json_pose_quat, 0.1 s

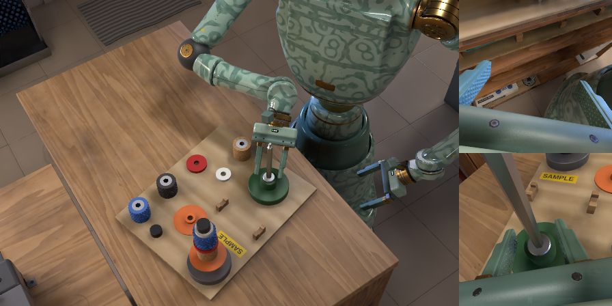R 495 -11 951, 81 22 -54, 27 -96 1, 50. L 292 203 737, 35 -70 -63, -91 -42 -4, 110. Base. Camera 1275 352 2196, -51 -31 -80, -48 88 -4
{"right": {"position": [0.495, -0.011, 0.951], "rotation": [0.061, -0.869, -0.124, -0.475], "gripper": 0.050}, "left": {"position": [0.292, 0.203, 0.737], "rotation": [0.216, 0.755, -0.493, 0.375], "gripper": 0.110}, "base": [0.000, 0.000, 0.000]}

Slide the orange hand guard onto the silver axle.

{"right": {"position": [0.477, -0.020, 0.961], "rotation": [0.062, -0.870, -0.121, -0.473]}}
